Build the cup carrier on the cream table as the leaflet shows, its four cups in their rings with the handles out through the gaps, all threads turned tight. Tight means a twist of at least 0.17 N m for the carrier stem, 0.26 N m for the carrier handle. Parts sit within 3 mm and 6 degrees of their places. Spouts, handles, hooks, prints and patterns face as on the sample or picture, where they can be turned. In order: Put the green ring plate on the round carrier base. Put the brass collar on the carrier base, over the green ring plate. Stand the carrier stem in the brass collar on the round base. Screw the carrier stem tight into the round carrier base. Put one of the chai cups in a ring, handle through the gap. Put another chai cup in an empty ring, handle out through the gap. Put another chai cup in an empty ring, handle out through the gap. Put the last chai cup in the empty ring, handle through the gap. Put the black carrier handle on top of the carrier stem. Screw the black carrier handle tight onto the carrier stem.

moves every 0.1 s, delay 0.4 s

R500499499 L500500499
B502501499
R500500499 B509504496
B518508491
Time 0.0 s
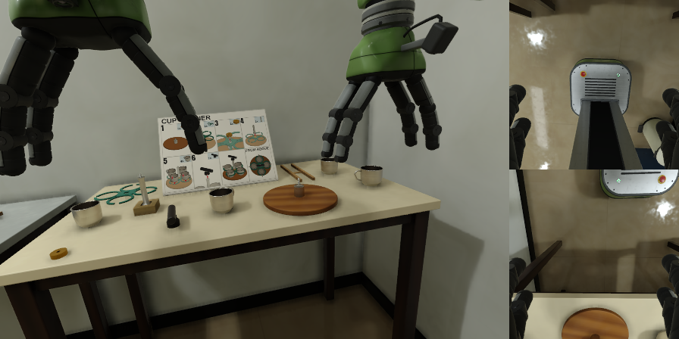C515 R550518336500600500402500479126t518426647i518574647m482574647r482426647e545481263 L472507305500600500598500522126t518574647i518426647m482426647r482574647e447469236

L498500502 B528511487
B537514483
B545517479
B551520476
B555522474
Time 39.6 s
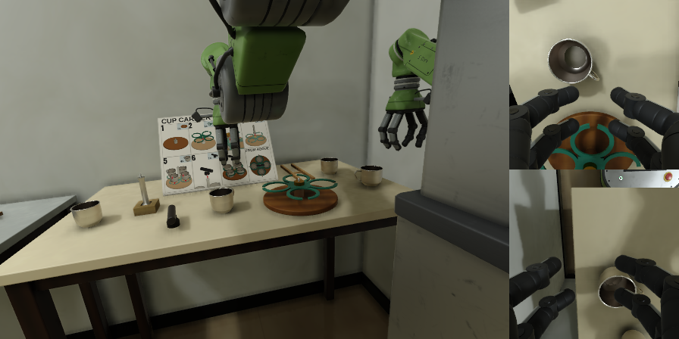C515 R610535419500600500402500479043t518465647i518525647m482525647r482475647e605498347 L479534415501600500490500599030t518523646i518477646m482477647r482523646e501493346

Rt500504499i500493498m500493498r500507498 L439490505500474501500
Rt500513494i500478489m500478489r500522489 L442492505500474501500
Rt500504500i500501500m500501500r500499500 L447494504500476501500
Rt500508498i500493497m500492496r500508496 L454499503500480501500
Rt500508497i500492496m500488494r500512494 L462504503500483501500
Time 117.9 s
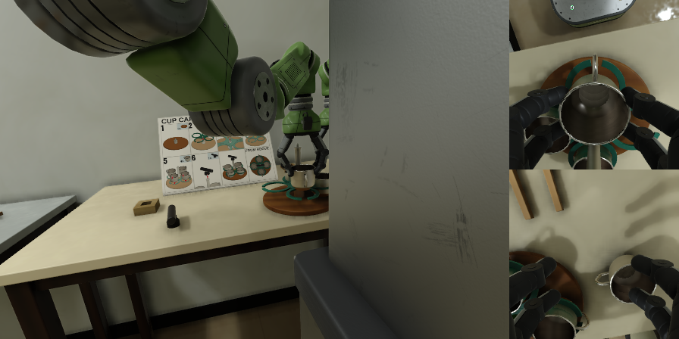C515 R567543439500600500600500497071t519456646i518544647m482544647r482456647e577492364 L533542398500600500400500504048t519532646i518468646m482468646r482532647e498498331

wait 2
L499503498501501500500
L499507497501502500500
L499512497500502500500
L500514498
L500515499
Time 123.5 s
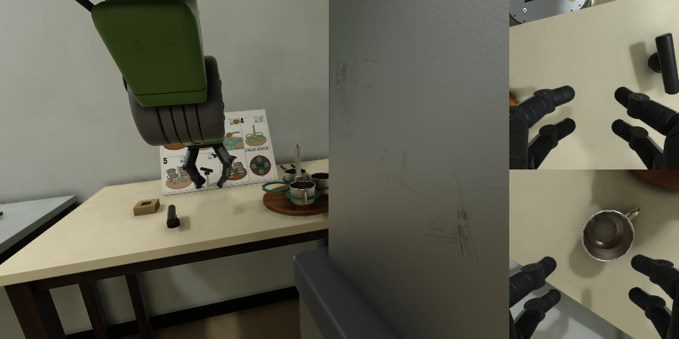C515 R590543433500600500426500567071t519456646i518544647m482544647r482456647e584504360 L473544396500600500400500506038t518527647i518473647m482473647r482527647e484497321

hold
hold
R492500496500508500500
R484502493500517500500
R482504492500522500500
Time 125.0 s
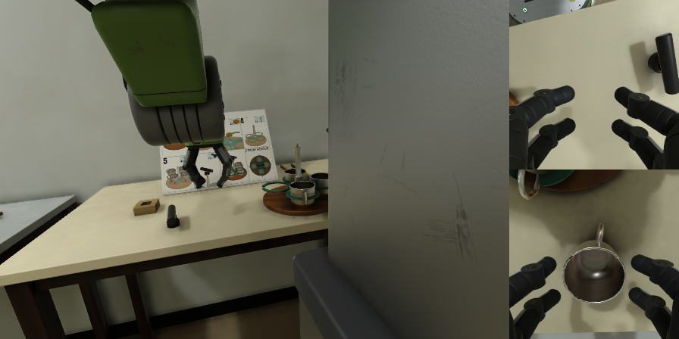C515 R580555430501600500482501598071t519456646i518544647m482544647r482456647e582511356 L473544396500600500400500506038t518527647i518473647m482473647r482527647e484497321

R500500499
hold
hold
Rt500505500i500495500m500495500r500505500
hold
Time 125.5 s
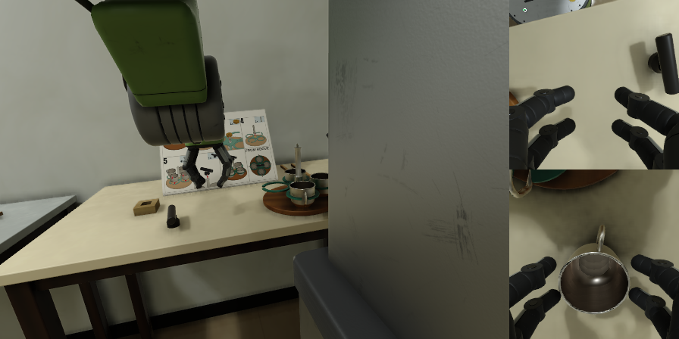C515 R581557430501600500482500598071t519456646i518544647m482544647r482456647e582512355 L473544396500600500400500506038t518527647i518473647m482473647r482527647e484497321

Rt500505500i500495500r500505500
Rt500505500i500495500m500495500r500505500
Rt500505500i500495500m500495500r500505500
Rt500505500i500495500m500495500r500505500
Rt500505500i500495500m500495500r500505500
Rt500505500i500495500m500495500r500505500
Rt499500500i500499500m500499500r500501500
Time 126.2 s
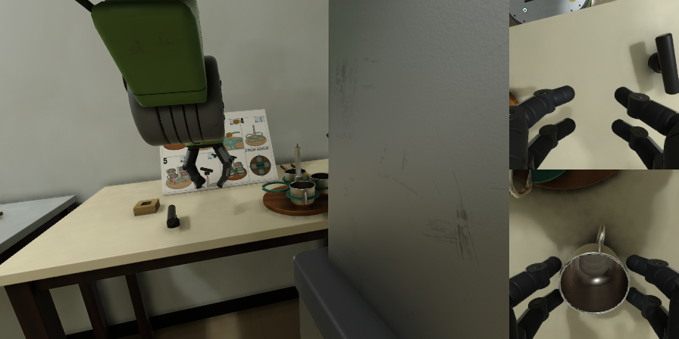C515 R580557430500600500482500598060t519462647i518538647m482539647r482462647e582512355 L473544396500600500400500506038t518527647i518473647m482473647r482527647e484497321

Rt500504499i500493499m500493499r500507499
Rt500509498i500486497m500486497r500514497
Rt500513497i500482495m500481495r500518495
R500495499i500483496m500483496
R500488499
R499480500r500517496
R496473500
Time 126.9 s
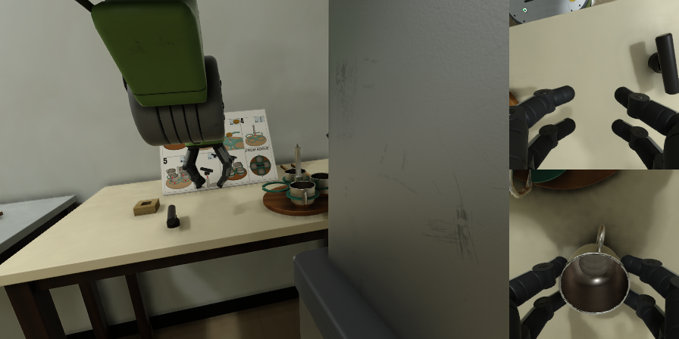C515 R580557430500600500482500598048t519468646i518533646m482532647r482467647e582512355 L473544396500600500400500506038t518527647i518473647m482473647r482527647e484497321

R489468501
R481466504500501500500
R469469507
R457474510
R448481512
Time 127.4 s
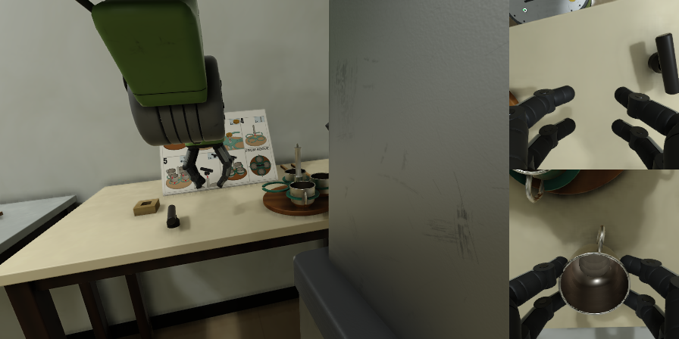C515 R579548430500600500482500598048t519469646i518533646m482532646r482467646e582510356 L473544396500600500400500506038t518527647i518473647m482473647r482527647e484497321

R442489513
R439494513501501501500
R439496513
R439495511
R439495508
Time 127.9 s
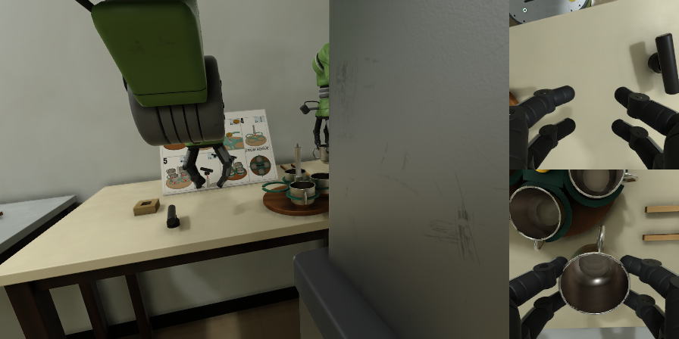C515 R556535436501600500483501599048t519469646i518533646m482532646r482467646e573500366 L473544396500600500400500506038t518527647i518473647m482473647r482527647e484497321

R440495499500501501500
R443495486
R459497471501501501500
R483498457
R502502452
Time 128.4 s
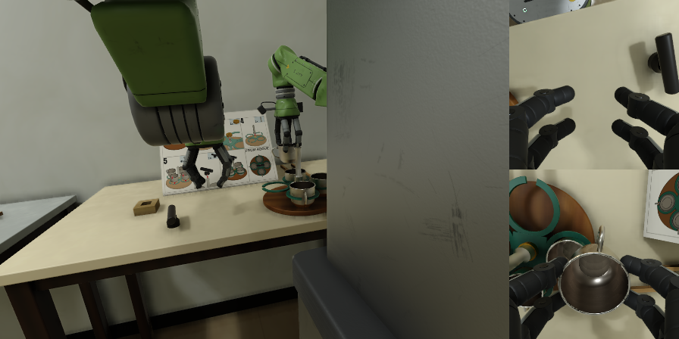C515 R524533440501600500484501599048t519469646i518533646m482532646r482467646e557496376 L473545396500600500400500506038t518527647i518473647m482473647r482527647e484497321

R510505455
R510511465
R507517478499501500500
R504520489
R502518496
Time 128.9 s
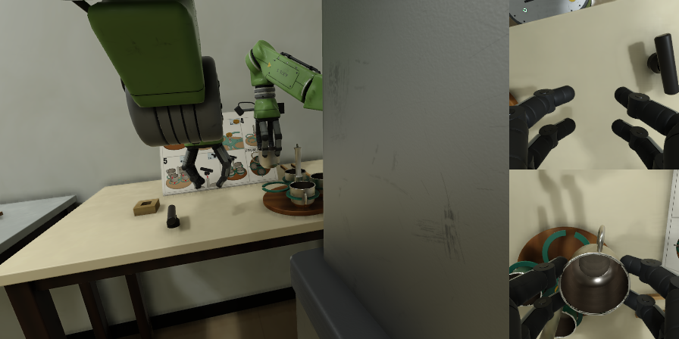C515 R515534421500600501485499599048t519469646i518533646m482532646r482467646e557500362 L473544396501600500400501506038t518527647i518473647m482473647r482527647e484497321

R500511498
R500504499
R501500498
hold
hold
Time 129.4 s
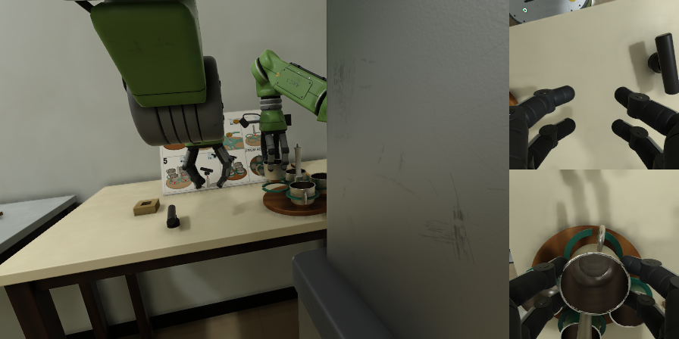C515 R516542415500600500486500599048t519469646i518533646m482532646r482467646e561506357 L473545396501600500400501506038t518527647i518473647m482473647r482527647e484497321

hold
R501500500
hold
hold
R501499499
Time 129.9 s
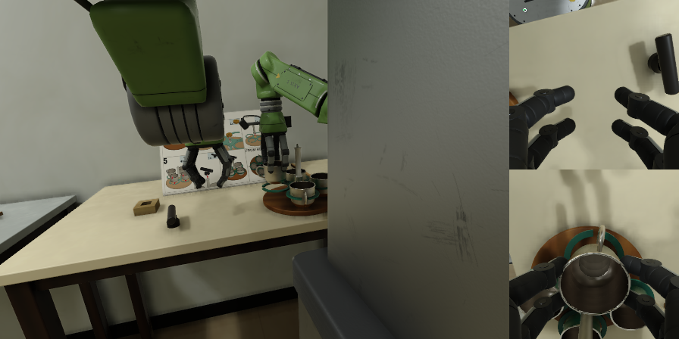C515 R517542415500600500486500599048t519469646i518533646m482532646r482467646e561506357 L473544396500600500400500506038t518527647i518473647m482473647r482527647e484497321

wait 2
R500503499
R499508499500501500500
R499512499
R500513499
R501514499
R501515499
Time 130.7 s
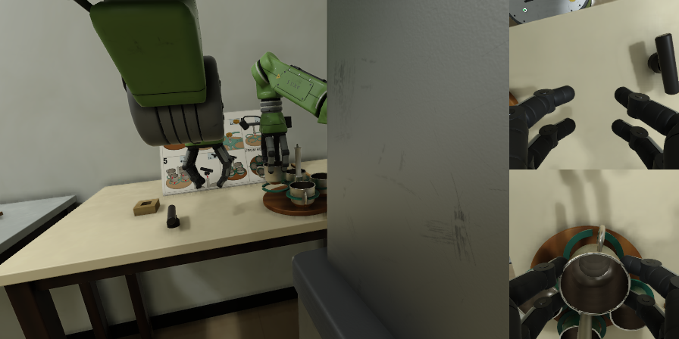C515 R517543415500600500486500599048t519469646i518533646m482532646r482467646e561506357 L473544396500600500400500506038t518527647i518473647m482473647r482527647e484497321

R501512499
R500509499
R500506499
R501504499
R501502499
